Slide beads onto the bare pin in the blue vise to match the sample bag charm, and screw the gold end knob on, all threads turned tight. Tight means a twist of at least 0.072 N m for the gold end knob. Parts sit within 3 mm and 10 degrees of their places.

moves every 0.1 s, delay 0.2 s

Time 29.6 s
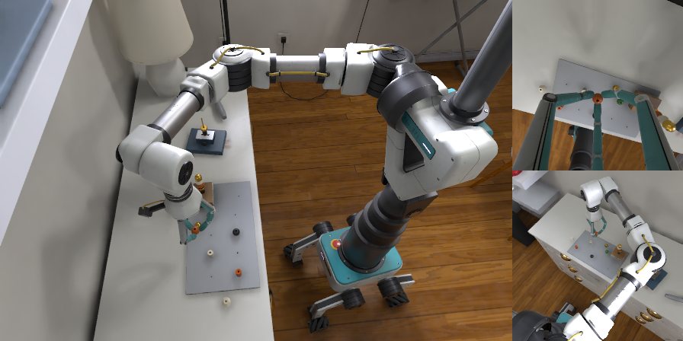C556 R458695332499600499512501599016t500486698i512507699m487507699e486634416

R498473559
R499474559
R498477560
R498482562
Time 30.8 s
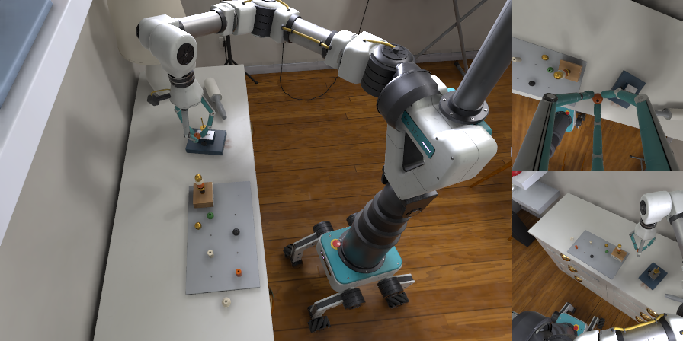C556 R455679399500600500512500599016t500486698i512507699m487507699e507629468

R499499549
R499499536t500508498m514492495
R500498520
hold
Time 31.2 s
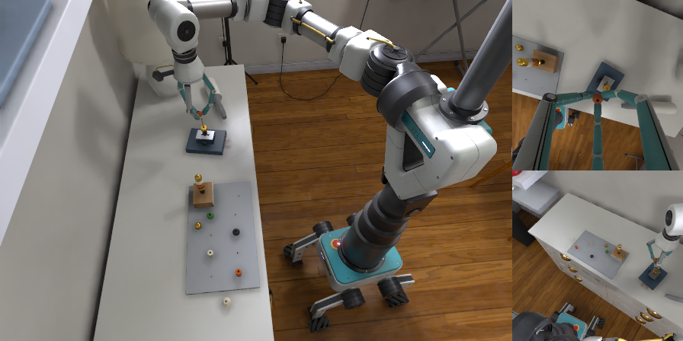C556 R454679420500600500512500599016t500486698i512508699m487508699e517629479

hold
hold
hold
hold
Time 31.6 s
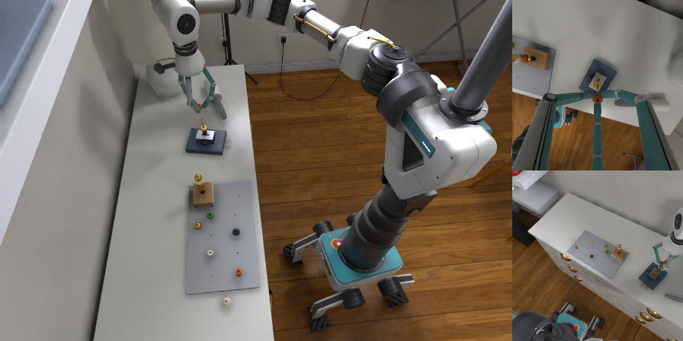C556 R454679425500600500512500599016t500486699i512507699m487507699e520629481

hold
R501508499
R501516499
R501523500
R501521500
R502517499
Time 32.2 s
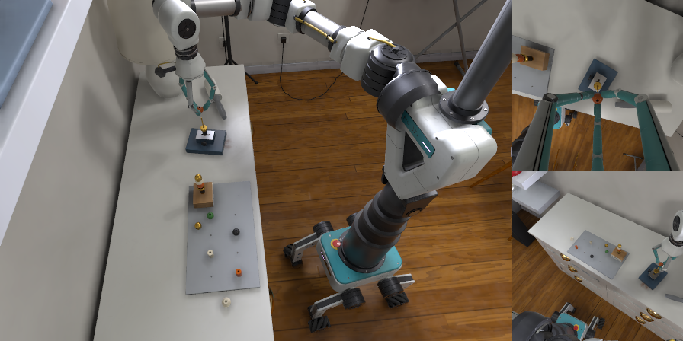C556 R454683425500600500512500599016t500486699i512507699m487507699e520630481

R501512499
R501511499
R501514499
R501521499
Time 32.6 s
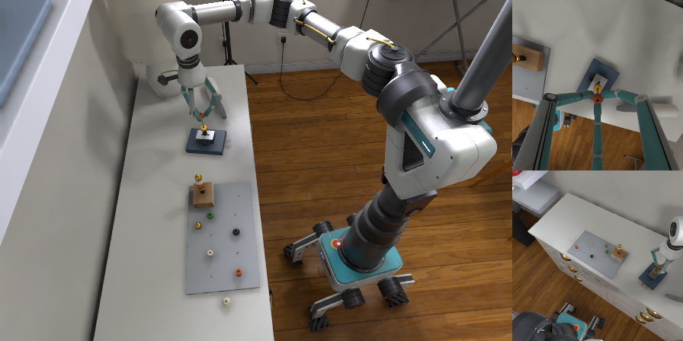C556 R454689425500600500512500599016t500486699i512507699m487507699e521632482

R501526500
R501523500
R502516499
R502508499
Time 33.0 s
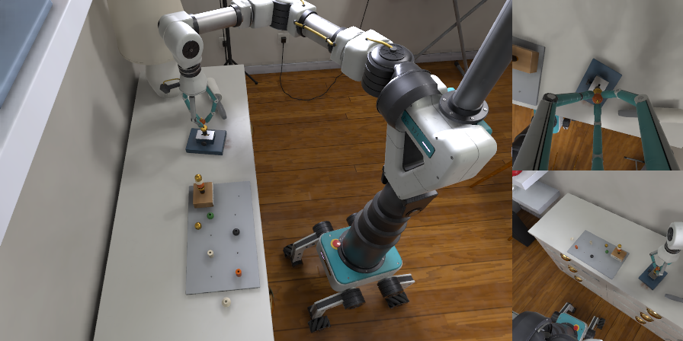C556 R454697425500600501512499599016t500486699i512507699m487507699e521634482

hold
hold
hold
Rt500504499i493497498m508496498
Rt500499500i500500501m500500501
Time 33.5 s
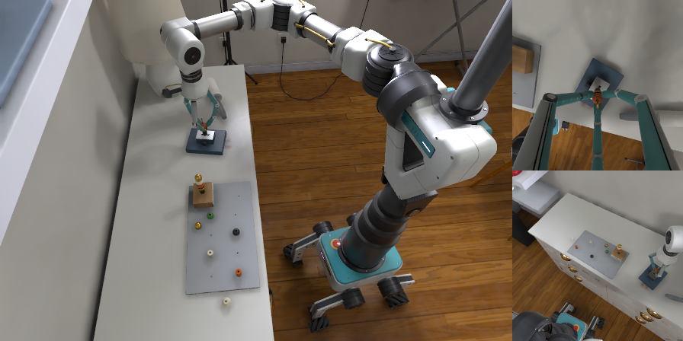C556 R454700425500600500512500599017t500485699i512508699m487507699e522635482

Ri501500500m499500500
R501499499t500499500i501501500m499501500
Rt500498500i501501499m498501499
Rt500497500i502502500
Rt500495500i505503500m495503500
Rt500496500
Rt500497500i504501500
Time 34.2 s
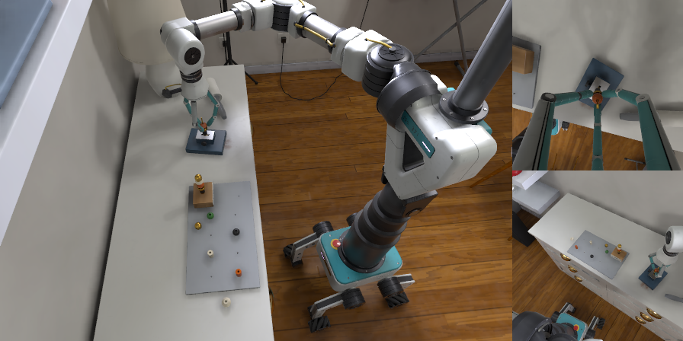C556 R454700425500600500512500599022t500482699i514509699m485509699e522635482

hold
hold
hold
R501493499
R501483499
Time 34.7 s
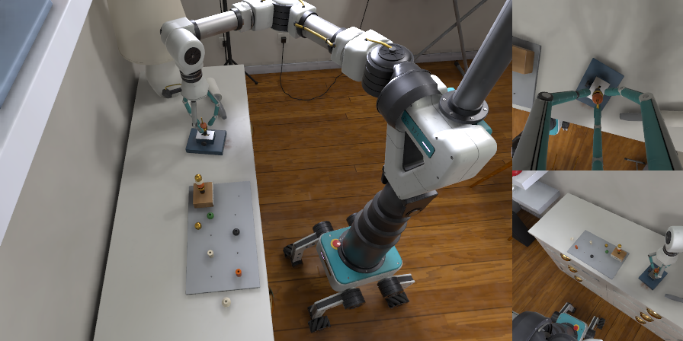C556 R454700425500600500512500599032t500477699i520511699m480511699e522635482

R501468498
R502452496500499500500e495486496
R504448485500498500500
R507455468500497500500
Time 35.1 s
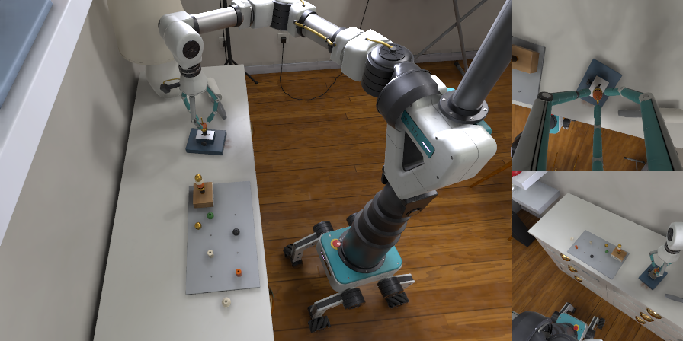C556 R454693425500600500512500599032t500477699i520511699m480511699e521634482

R511471451
R512485440500498500500
R514494435500498500500
R514498434500497500500
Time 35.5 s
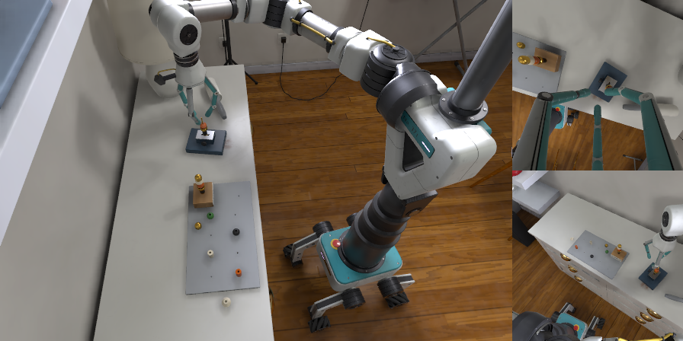C556 R456680414500600500509500600032t500477699i520511699m480511699e516630477

R514499434e472497464
R514500434500497500500
R514503434
R514507434499498500500
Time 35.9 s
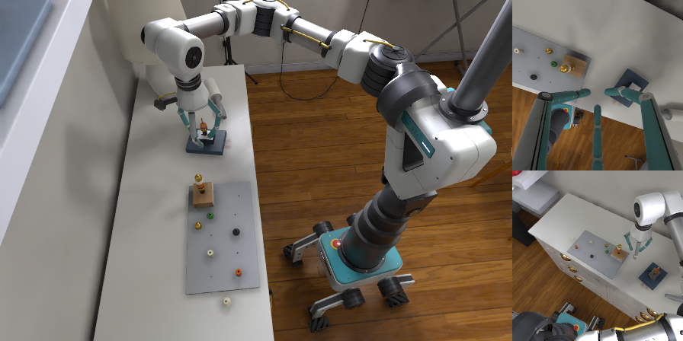C556 R460679391500600501506499600032t500477699i520511699m480511699e505629466

R513511435499498500500
R513514436499497500500
R514516437
R514517437500497500500
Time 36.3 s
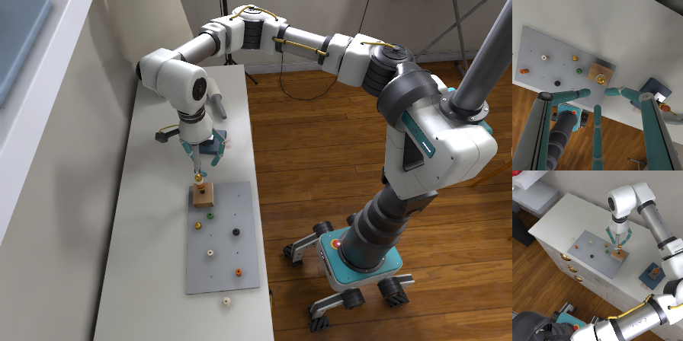C556 R464682367500600500503500600032t500477699i520511699m480511699e496629450

R514517437
R514517436500498500500e488505450
R514517436499498501500
R513517437499497501500
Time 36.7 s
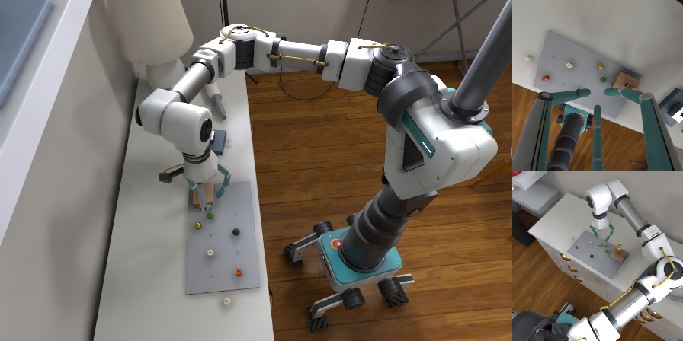C556 R469688345501600501500499600032t500477699i520511699m480511699e489631432

R513517437
R513517437499497500500
R514517436
R514517436499498501500
